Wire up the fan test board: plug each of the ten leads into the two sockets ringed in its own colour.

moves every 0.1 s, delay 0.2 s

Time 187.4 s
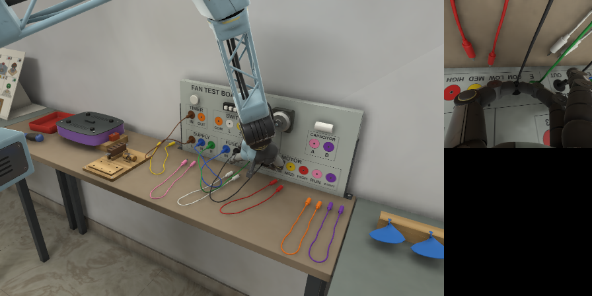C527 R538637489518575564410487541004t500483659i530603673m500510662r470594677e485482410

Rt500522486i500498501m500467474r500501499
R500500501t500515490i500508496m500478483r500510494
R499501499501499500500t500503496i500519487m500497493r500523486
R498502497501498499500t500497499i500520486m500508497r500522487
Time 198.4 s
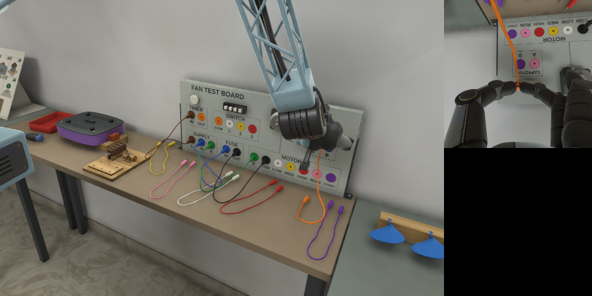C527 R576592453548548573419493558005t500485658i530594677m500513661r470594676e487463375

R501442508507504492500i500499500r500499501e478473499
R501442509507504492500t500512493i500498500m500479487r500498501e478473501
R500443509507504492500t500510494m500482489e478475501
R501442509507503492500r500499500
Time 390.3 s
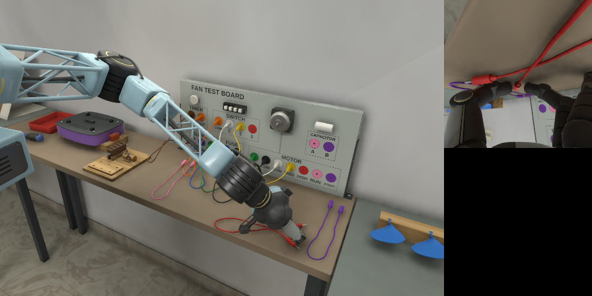C527 R555650424559574531464489593020t500478657i530625656m500521660r470624657e428558469

R499506501m500495500
Rt500502502m500495500
Rt500502502m500495500
Rt500502502m500495500
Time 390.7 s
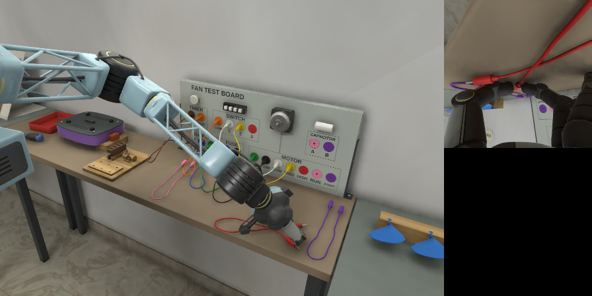C527 R555650424559574532464489593012t500480656i530626656m500516660r470624657e428559468

Rt500503502m500495500
Rt500499501m500499499
Rt500505497i500496504m500488492r500497503
Rt500512493i500493506m500477484r500493506
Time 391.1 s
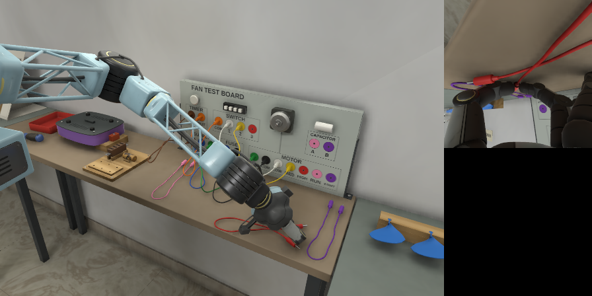C527 R555650424559574531464489593006t500482657i530625656m500512661r470624657e428559468

R499506502t500518490i500493506m500472479r500493506
R499505502i500492506r500492506
R500501502t500519489i500493506m500471479r500492506
R500495501i500492506r500492506
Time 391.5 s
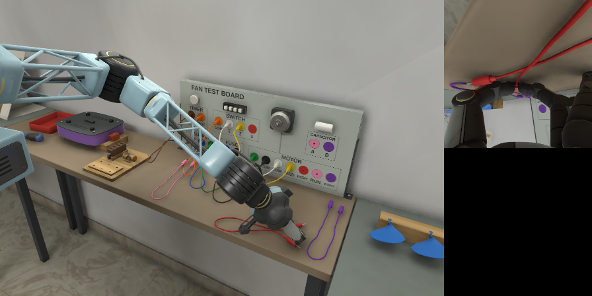C527 R555650424559574532464489593005t500482657i530623658m500510659r470618663e428558468

R500488501t500519488i500492506r500492505
R501482500i500492506m500470478r500492505
R500480500t500517490i500492505m500474482r500492505e497491503
R500482500t500513492i500492505m500479486r500492505e498493502
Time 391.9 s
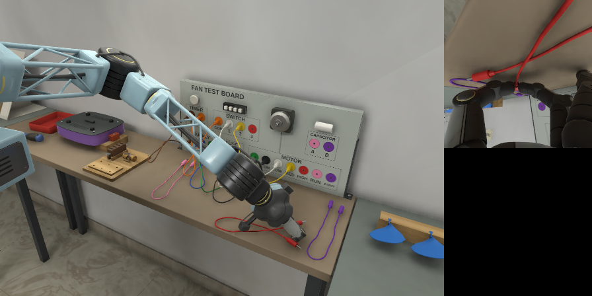C527 R554647424558574532464488592005t500482657i530615665m500510660r470608670e428556469

R500489500t500510494i500492505m500484490r500491505e500494501
Ri500492505m500486491r500496502
Ri500492505r500499500
Ri500491504
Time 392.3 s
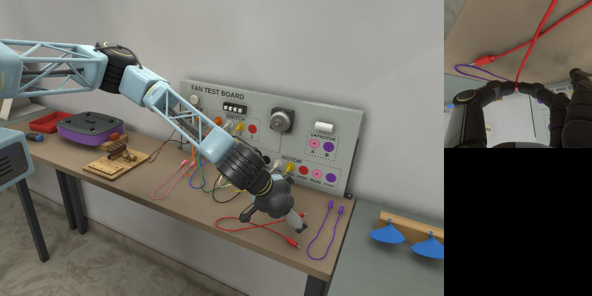C527 R555641424559574532464488593005t500482658i530606671m500510661r470598676e428553470

R499498500500499500500
R496487504500496500500i500495502r500498500
R493474508499493500500
R489461512499490499500m500484490r500497501e492482506
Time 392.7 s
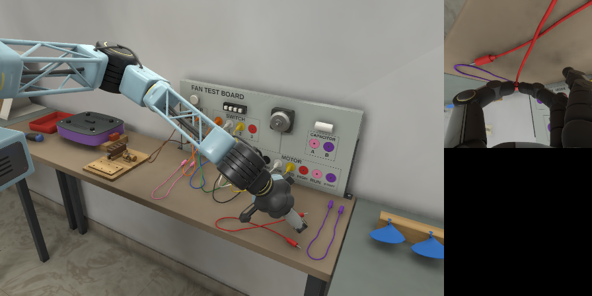C527 R554640424558574533463488592005t500482658i530596676m500510661r470598675e428552470

R487453515500487499500e491479507
R483451519500486500500t500512492m500481487e491478506
R481452523500485500500t500514491m500478485e490475506
R475459529499484500500t500516490m500476483e482478508
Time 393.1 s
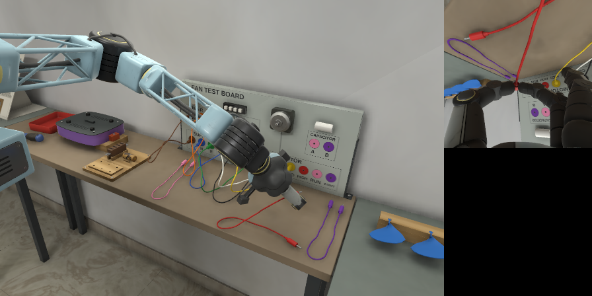C527 R549624430554574540449490586005t500482658i530594676m500510661r470595676e425546472

R471466534499485500500t500518488m500473480e477482508
R467475538500485500500t500520486m500471477e472486509
R466481542500486500500e467490509
R465487544500486500500e466491508
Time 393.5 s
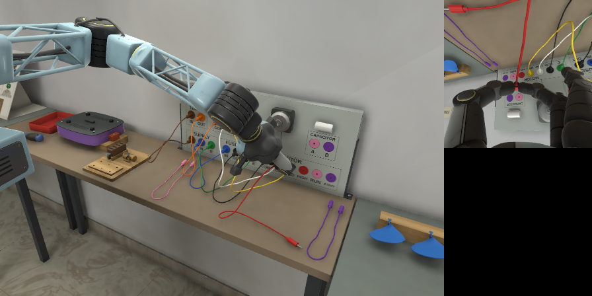C527 R537607444543574551431491572005t500482658i530594676m500510661r470594676e414536476

R465492545500487500500t500518487m500472479e464496507
R468499546499487500500t500515490i500497501m500477484r500496502
R473505548499488499500t500512492i500495502m500482488r500495502
R483514548499490499500t500509494i500497501m500486491r500497501
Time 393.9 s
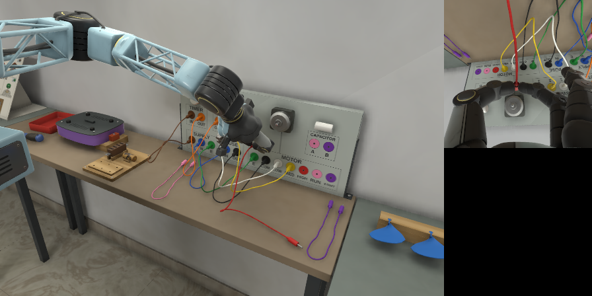C527 R524603460535575557420492560005t500482658i530594676m500510661r470594676e403534478

R492518546499492499500i500501500r500501500e483514501
R502515540499495499500t500510493m500484490r500503499
R508509535499498499500t500512492i500503499m500481488
R512503529t500514491m500479486r500502499
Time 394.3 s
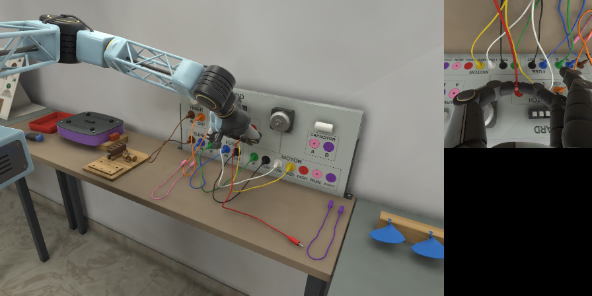C527 R518609479528576559413494549005t500482658i530592677m500510661r470592678e393536480

R513501524500500499500t500516489m500476483
R509500514t500518488m500473480
Rt500519489m500471479e500503500
Rt500516491i500497501m500476483r500496501
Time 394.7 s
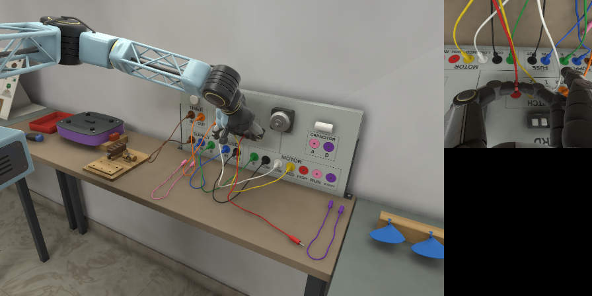C527 R523611491528576559412496548005t500482658i530594677m500510661r470594677e393537480

Rt500512494i500495502m500480488r500494502
Rt500511494i500497501m500482489r500497501
Ri500501500r500501500
Ri500503499r500503499
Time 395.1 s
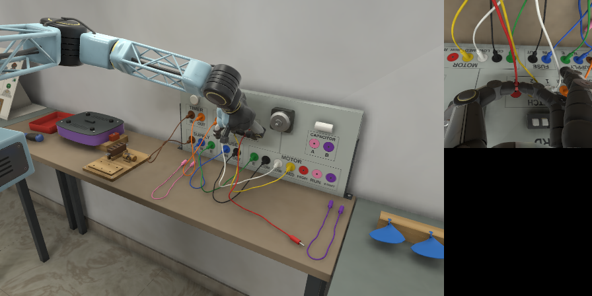C527 R523610491529576559412496548004t500482659i530591678m500510661r470590678e393538480

hold
hold
Ri500501499r500502499
hold
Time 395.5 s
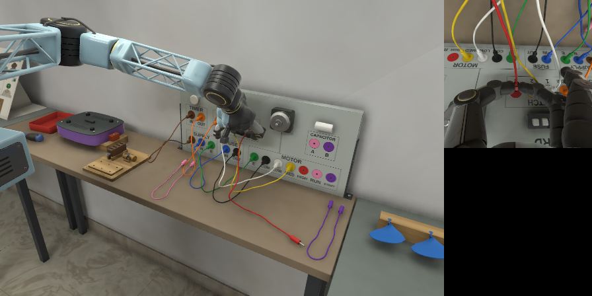C527 R523611491529576559412496548004t500482659i530593677m500510661r470593677e393538480

hold
R501499501
R503498504499500498500
R504498505
R503499506
R504499505
R504500505
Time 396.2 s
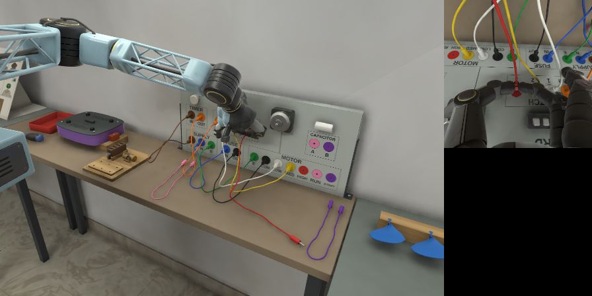C527 R524610493530576558412498548004t500482659i530594676m500510661r470594676e392538480

R502500504500498500500
R501500502501496500500
R500499501501496500500
R500500501500496500500
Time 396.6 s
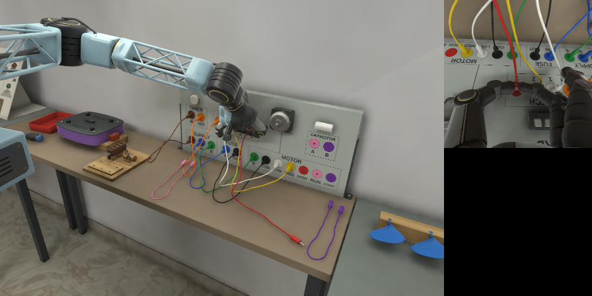C527 R525610494529576559411498546004t500482659i530594676m500510661r470594676e394538479

R500500502500496500500
R501500504t500513493i500501500m500479487r500501500
R502500505t500515491m500476484
R502500506t500517490m500474481
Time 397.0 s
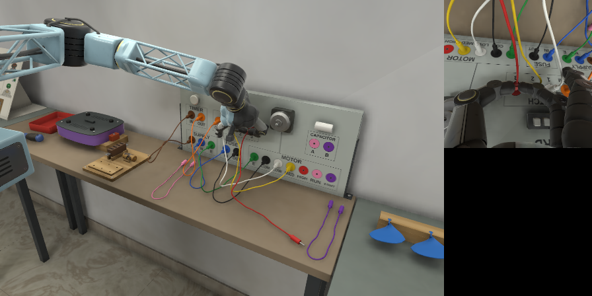C527 R525610495526575560409498542004t500482658i530594676m500510662r470594676e396538479

R502500506t500519488m500471478e500503500
Rt500521487m500468475
Rt500522486m500467474
hold
